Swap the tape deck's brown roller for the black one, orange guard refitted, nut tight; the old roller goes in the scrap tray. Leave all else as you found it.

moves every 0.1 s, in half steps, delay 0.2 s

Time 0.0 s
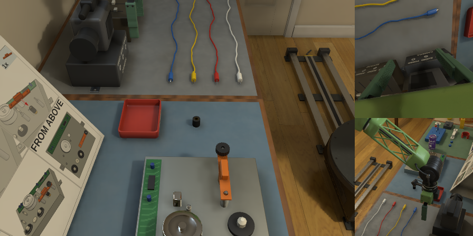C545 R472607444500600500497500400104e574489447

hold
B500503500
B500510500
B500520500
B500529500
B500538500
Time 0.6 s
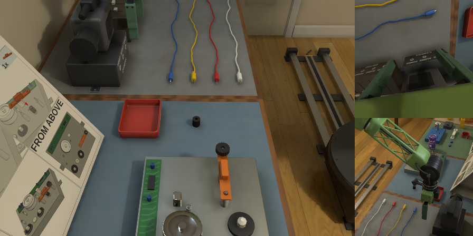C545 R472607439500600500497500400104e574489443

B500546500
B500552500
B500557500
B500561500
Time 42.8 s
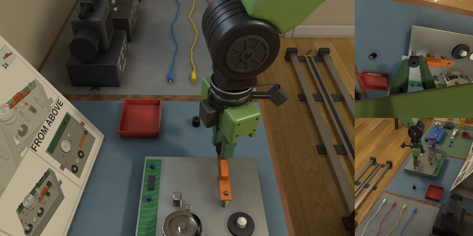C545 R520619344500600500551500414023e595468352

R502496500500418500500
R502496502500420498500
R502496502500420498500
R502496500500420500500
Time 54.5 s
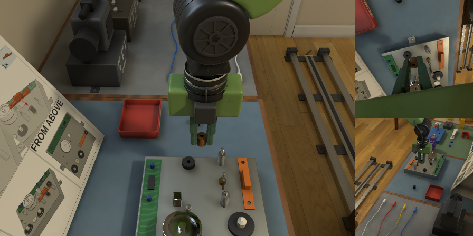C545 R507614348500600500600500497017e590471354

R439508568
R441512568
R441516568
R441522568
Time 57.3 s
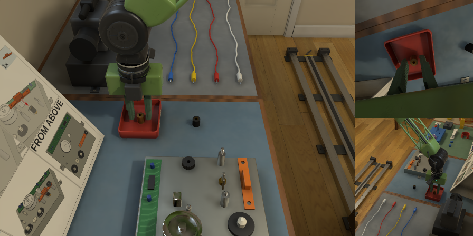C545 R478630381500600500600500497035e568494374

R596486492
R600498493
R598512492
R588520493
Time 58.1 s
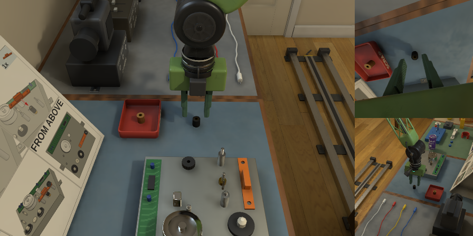C545 R509630379500600500600500497038e583477373

R502524500500500500492
R504544503
R502542502
R502522500
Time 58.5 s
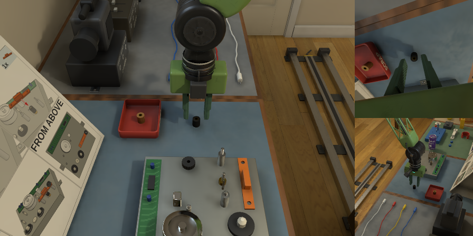C545 R510635379500600500600500497030e581480373

R500508500
R498504500
hold
R500500500500500500470
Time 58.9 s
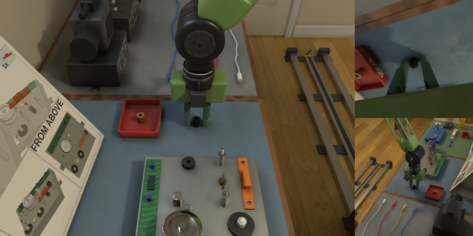C545 R510638379500600500600500497030e579482373

hold
hold
hold
hold
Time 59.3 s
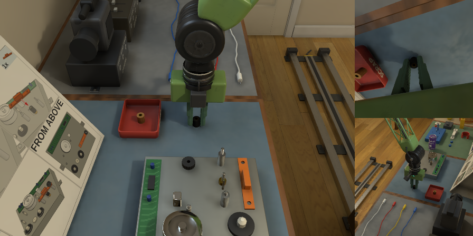C545 R510638379500600500600500497017e579482373

hold
hold
hold
R500476500
R501450496
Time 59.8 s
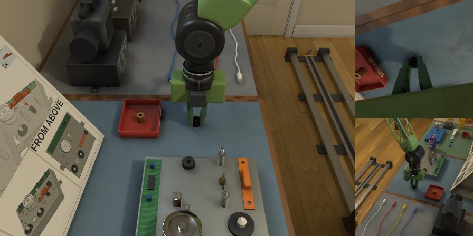C545 R510638379500600500600500497017e579482373

R505426482500494500500
R508422463500488498500
R513430439500486498500
R516448420500486500500
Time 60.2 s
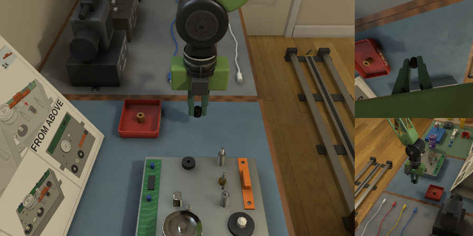C545 R511623375500600500600500501017e587474370

R518466410500486500500
R520476404500486500500
R521486402498484500500
R521494402498484500500
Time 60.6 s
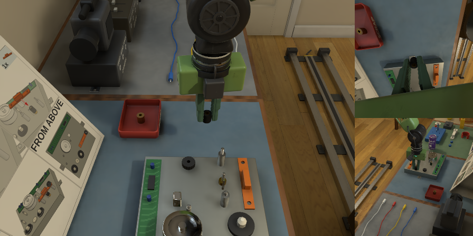C545 R515615356500600501599500512017e594467359

R520508406500486500500
R517522414500488500500
R510528449498492500500
R502528484
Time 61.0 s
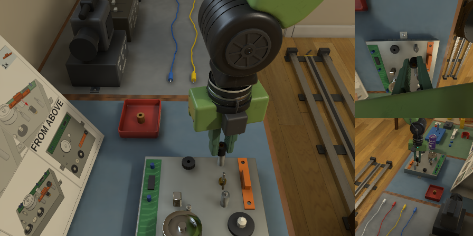C545 R519616335500600501597500523017e596467347

R500518500
hold
hold
hold
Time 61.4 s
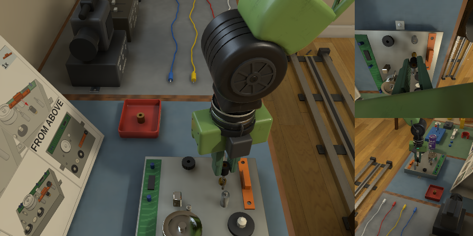C545 R520620333500600500597500524017e594469345

R500504500
R502506500500502500500
R500508502500514500500
R500508502500528500500
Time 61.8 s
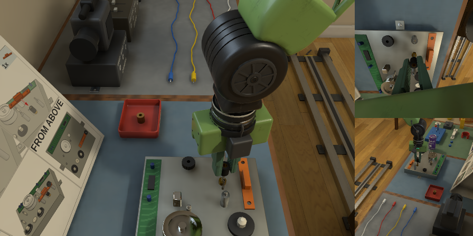C545 R520621333500600500597500524017e594469345

R500510500500534500500
R500514500500534500500
R500522500500520498500
R500522500
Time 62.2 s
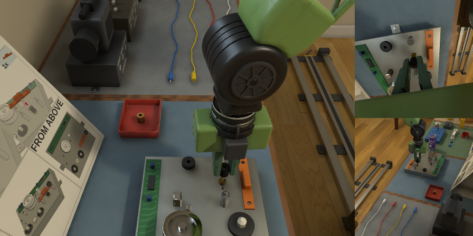C545 R520623333500600500600500501017e592470345

R500518500500502500500
R500516500
hold
R500502500
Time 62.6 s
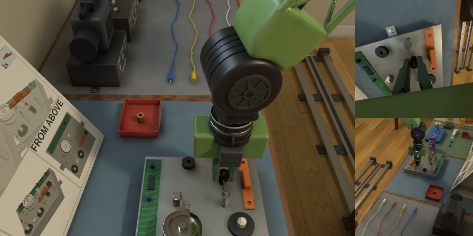C545 R520627333500600500600500497017e590472345

hold
hold
R500502500500500500511
hold
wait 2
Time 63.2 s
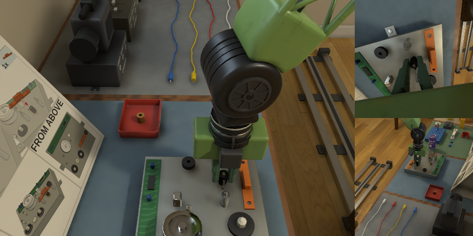C545 R520627333500600500600500497027e590473345

R500486500
R500462500
R512456500
R533476499
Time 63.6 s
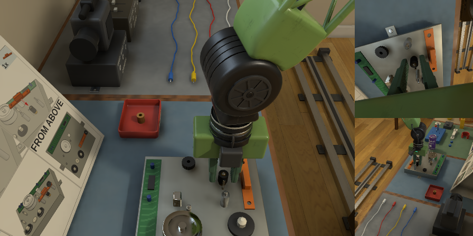C545 R520623333500600500600500497028e592471345

R545498497500498500500
R547510497
R535512499
R516506500
